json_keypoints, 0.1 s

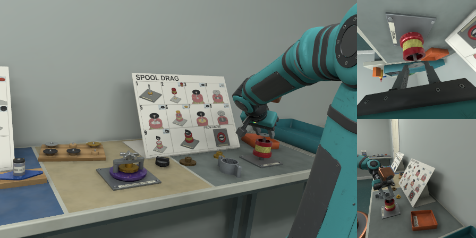R 531 -276 106, 37 -67 -64, 88 48 0, 40. Camera -346 477 376, 88 -42 -22, -41 -91 10
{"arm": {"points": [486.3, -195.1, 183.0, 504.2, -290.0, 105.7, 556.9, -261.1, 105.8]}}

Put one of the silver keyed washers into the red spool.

{"arm": {"points": [486.3, -194.6, 178.6, 508.6, -287.3, 101.5, 552.6, -263.1, 101.5]}}
